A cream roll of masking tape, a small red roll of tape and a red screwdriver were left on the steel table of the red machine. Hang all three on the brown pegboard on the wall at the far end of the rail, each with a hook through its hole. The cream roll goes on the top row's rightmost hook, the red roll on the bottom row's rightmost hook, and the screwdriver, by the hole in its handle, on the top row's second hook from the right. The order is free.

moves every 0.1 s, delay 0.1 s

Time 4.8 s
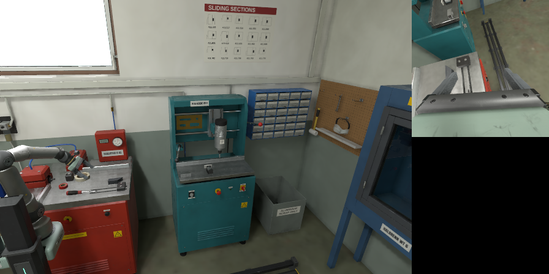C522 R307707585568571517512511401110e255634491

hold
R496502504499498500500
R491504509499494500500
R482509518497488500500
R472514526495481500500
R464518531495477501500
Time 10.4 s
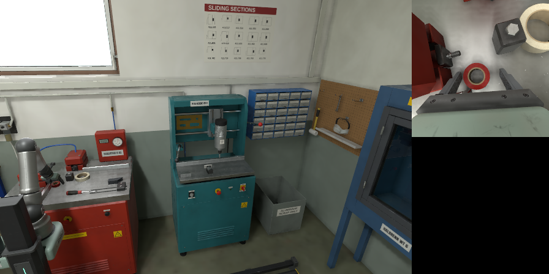C522 R211761630497587549600500506089e242641549

hold
hold
R500500500500500500460
R500500500500500500460
R501500500500500500460
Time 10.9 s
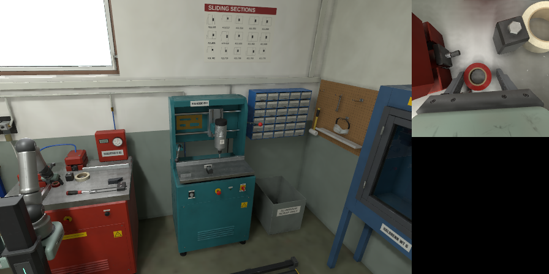C522 R210762630497587549600500506061e240642550

R501500500500500500490
R500499500500500500490
R501493500500500500490
R502484500
R505471499500501500500
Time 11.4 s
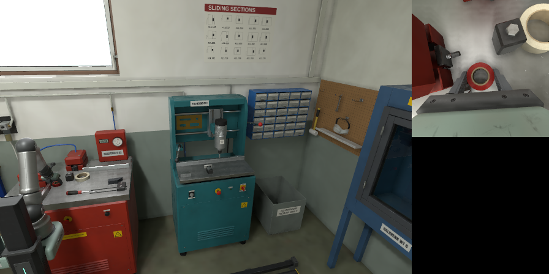C522 R211760630497587549600500506060e242642549

R508462497501502500500
R514459489503505500500
R519459482504508499500
R523460476505511499500
R526462473506513499500
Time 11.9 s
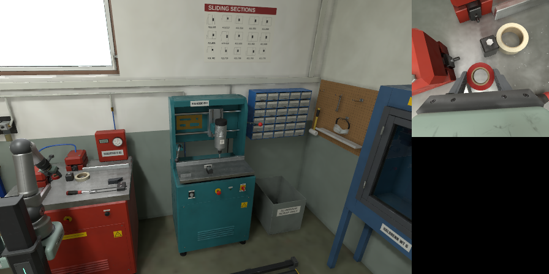C522 R218738625502585553600500496060e249635532

R527462471507514499500
R525464473506513499500
R519472479505510499500
R513482486503507499500
R507491494
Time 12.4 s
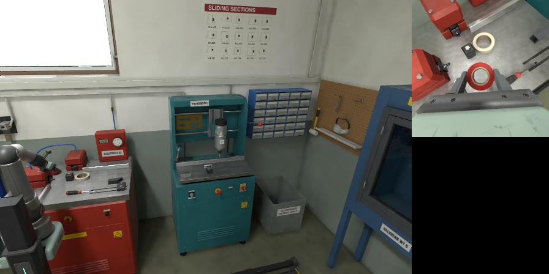C522 R231720611516578560597500475060e253632503

hold
hold
hold
hold
R500496500e500496500
R500488500e500489499
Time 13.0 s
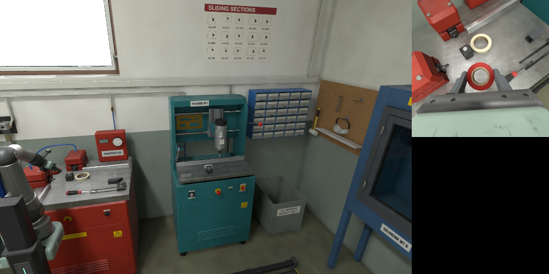C522 R232719610517578560596500473060e254632500

R500481500e500483499
R500477500e500480498
R500475500e501480498
R500478500e501480499
R500481500e500480500
